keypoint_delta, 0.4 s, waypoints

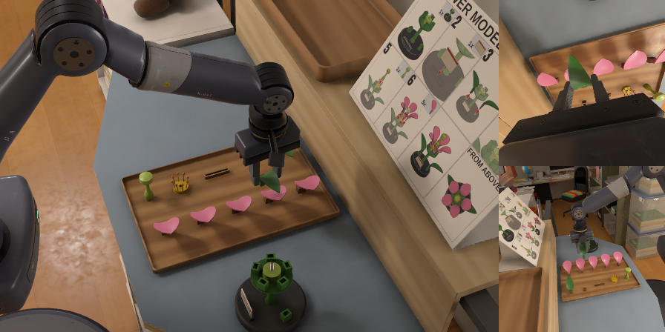R 30 961 881, -1 100 4, -91 1 -42, 36. Base. Camera 1098, 0 73 68, 100 0 0

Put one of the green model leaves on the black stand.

R525454369491501494512500495 B500500500
